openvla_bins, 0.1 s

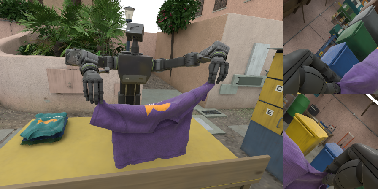R -151 22 484, 12 99 -4, 45 -9 -89, 0, tips 13 37 104, 18 45 106, 3 40 106, -11 38 102, -23 39 92. L 281 -55 554, -23 97 -6, 33 14 94, 0, tips 12 -32 105, 19 -42 105, 6 -43 106, -11 -38 102, -24 -40 91. Base. Camera 1329, 7 -94 -32

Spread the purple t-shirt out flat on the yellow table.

128 134 131 128 128 128 0 128 128 128 128 128 128 128 128 128 128 128 128 128 128 128 127 133 132 129 129 128 0 128 128 128 128 128 128 128 128 128 128 128 128 128 128 128 128 128 128
